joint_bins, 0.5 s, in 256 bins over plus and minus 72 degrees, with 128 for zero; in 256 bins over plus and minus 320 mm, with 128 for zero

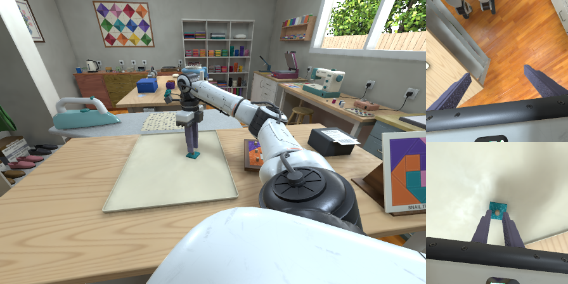R joints 63 78 -45 72 -101 106 -9, 407 -609 45, 0 1 -100, -2 -100 -1, 27. L joints 146 8 -139 44 151 -111 22, 493 182 362, 0 0 -100, 0 100 0, 128. Torso joints 401. Base. Head -68 30. Camera 104 -84 418, 32 -80 -50, -93 -37 0

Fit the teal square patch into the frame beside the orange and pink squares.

127 128 128 128 128 127 128 53 128 128 128 128 128 128 128 255 128 128 128 128 128 128
